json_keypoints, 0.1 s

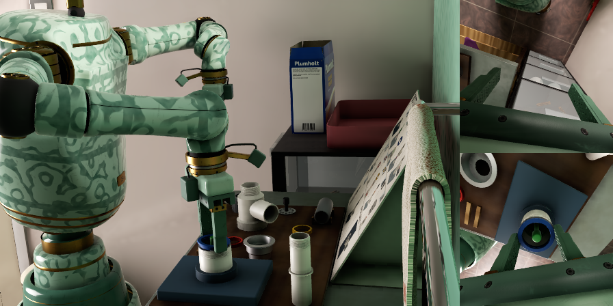R 446 -403 100, 1 0 -100, 50 -86 0, 55. L 364 192 153, 0 0 -100, 0 100 0, 110. Base. Camera 634 -1375 514, -15 95 -26, 99 14 -6
{"right": {"points": [445.4, -402.8, 219.5, 427.2, -370.8, 99.3, 464.8, -435.6, 99.7]}, "left": {"points": [363.9, 191.7, 273.5, 364.1, 256.5, 153.4, 364.1, 126.5, 153.6]}, "base": [0.0, 0.0, 0.000]}

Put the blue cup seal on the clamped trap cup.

{"right": {"points": [444.7, -402.8, 217.0, 424.1, -366.6, 96.8, 466.7, -440.0, 97.3]}, "left": {"points": [364.2, 191.4, 273.3, 364.2, 256.4, 153.4, 364.2, 126.4, 153.3]}}
